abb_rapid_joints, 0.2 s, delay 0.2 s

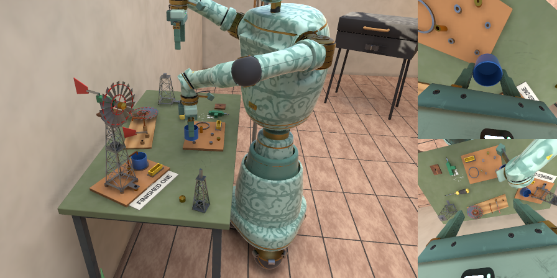R joints 129 30 -90 99 -105 125 -119, 436 -113 417, 1 0 -100, 54 84 0, 110. L joints 99 9 -111 90 114 -82 83, 458 6 95, 0 1 -100, 37 93 1, 56. Torso joints 298. Base. Camera 939 1035 729, -41 -75 -51, -88 48 0
T_ROB_R: MoveAbsJ [129.1,29.8,-90.2,98.9,-105.4,124.5,-119.4], vmax, fine, tool0;
T_ROB_R: g_MoveTo 110.0;
T_ROB_L: MoveAbsJ [99.0,9.3,-111.2,90.4,113.7,-82.2,83.1], vmax, fine, tool0;
T_ROB_L: g_MoveTo 56.2;
Set_torso [298.0];
Set_base [0.0,0.0,0.0];

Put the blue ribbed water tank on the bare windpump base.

T_ROB_L: MoveAbsJ [99.9,-1.5,-109.0,93.7,114.5,-84.7,81.4], vmax, fine, tool0;
T_ROB_L: g_MoveTo 46.2;
Set_base [0.2,0.0,0.0];
